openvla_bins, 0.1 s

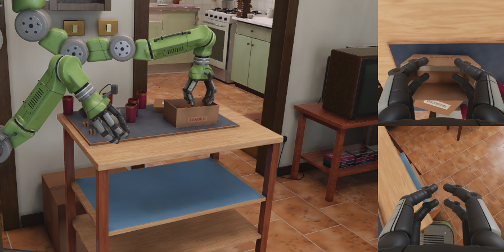R -207 27 1398, 59 76 28, -3 37 -93, 10, tips 18 -13 147, 18 13 146, -18 13 146, -18 -13 146. L 39 -98 1829, -6 94 33, -90 9 -43, 50, tips 18 33 147, 18 -33 147, -18 -33 147, -18 33 147. Base. Camera 618, 6 -94 -33

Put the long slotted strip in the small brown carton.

128 128 128 128 128 128 20 128 128 128 128 128 128 128 128 128 128 128 128 128 133 130 128 128 128 102 128 128 128 128 128 128 128 128 128 128 128 128 128 128 128
